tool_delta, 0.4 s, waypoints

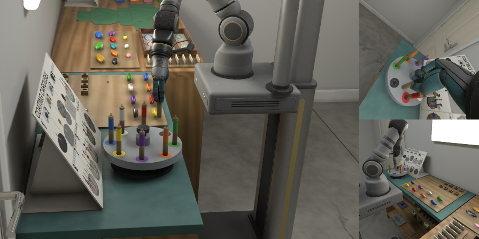R -28 613 1445, -1 100 0, -19 0 -98, 7, tips 13 28 105, 20 46 106, 6 48 105. Base. Camera 785, 2 43 90, 100 -5 0

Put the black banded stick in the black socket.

R521513539500500494493t501505499i499497499m500497499 B500500500
